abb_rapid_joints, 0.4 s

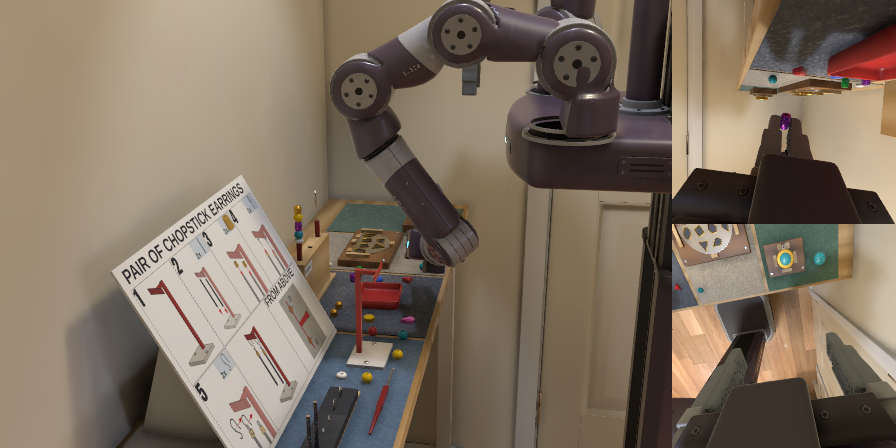R joints 40 -6 18 134 -1 35 -39, 238 -337 1128, 0 0 -100, 0 -100 0, 94. L joints 3 76 31 111 -63 -81 136, 291 4 882, 31 -86 -40, 95 28 13, 11. Torso joints 824. Base. Camera 117 1372 1389, 23 -92 -31, -97 -23 -2
T_ROB_R: MoveAbsJ [39.6,-6.5,17.8,133.7,-0.5,34.9,-39.2], vmax, fine, tool0;
T_ROB_R: g_MoveTo 94.0;
T_ROB_L: MoveAbsJ [2.9,75.8,30.5,110.7,-62.9,-81.1,135.9], vmax, fine, tool0;
T_ROB_L: g_MoveTo 10.9;
Set_torso [823.6];
Set_base [0.0,0.0,0.0];

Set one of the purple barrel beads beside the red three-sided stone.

T_ROB_R: MoveAbsJ [39.6,-6.4,17.8,133.7,-0.6,34.9,-39.1], vmax, fine, tool0;
T_ROB_L: MoveAbsJ [6.3,85.1,27.4,101.7,-72.0,-77.7,146.0], vmax, fine, tool0;
T_ROB_L: g_MoveTo 0.0;
Set_base [0.2,0.0,0.0];
